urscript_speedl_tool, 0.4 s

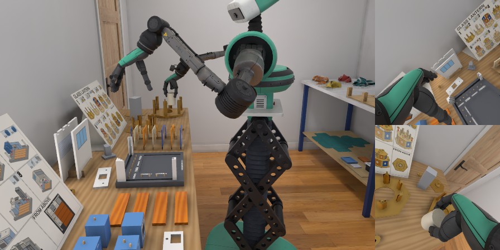R -103 350 1734, -1 100 0, -79 -1 61, 41, tips 15 19 124, 24 73 125, 6 75 125, -9 38 59, -21 39 53. L -190 177 1016, 1 100 -1, 100 -1 -9, 96, tips 15 12 123, 21 -106 124, 4 -106 125, -13 -107 122, -28 -104 102. Base. Camera 513, -1 30 96, 100 2 0

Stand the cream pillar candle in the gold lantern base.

speedl(in_tool([-0.140, 0.165, -0.110, 0.00, -0.01, 0.59]), a=5) # right
rq_move(186) # right
set_thumb([0.000, 0.000, 0.000]) # right
set_index([0.000, 0.000, 0.000]) # right
set_middle([0.000, 0.000, 0.000]) # right
set_ring([0.000, 0.000, 0.000]) # right
set_little([0.000, 0.000, 0.000]) # right
speedl(in_tool([0.000, 0.000, 0.000, 0.00, 0.00, 0.00]), a=5) # left
rq_move(0) # left
set_thumb([0.000, 0.000, 0.000]) # left
set_index([0.000, 0.000, 0.000]) # left
set_middle([0.000, 0.000, 0.000]) # left
set_ring([0.000, 0.000, 0.000]) # left
set_little([0.000, 0.000, 0.000]) # left
set_base([0.000, 0.000, 0.000])
